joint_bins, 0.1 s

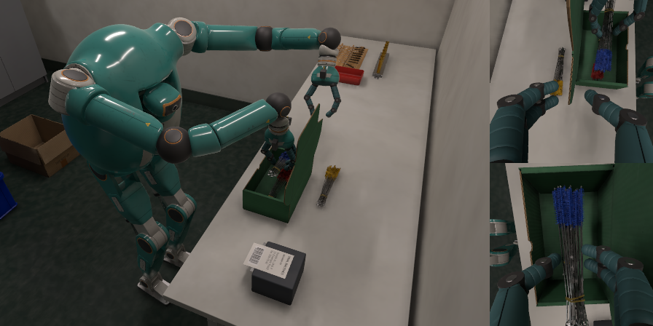R joints 89 17 -55 66 74 -90 55, 532 76 136, 0 18 -98, 99 11 2, 29, tips 0 -23 144, 12 22 146, -12 25 147. L joints 69 65 -33 79 -81 85 -146, 583 272 234, 18 -49 -85, -98 -17 -10, 35, tips 0 27 146, 12 -25 147, -12 -25 147. Torso joints 457. Base. Camera 900 -790 894, -39 67 -63, 87 50 0

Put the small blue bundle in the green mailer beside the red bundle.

124 125 126 124 124 133 126 30 128 128 128 128 128 128 128 128 128 128 128 128 128 128 128 128 72 128 128 128 128 128 128 128 128 128 128 128 128 128
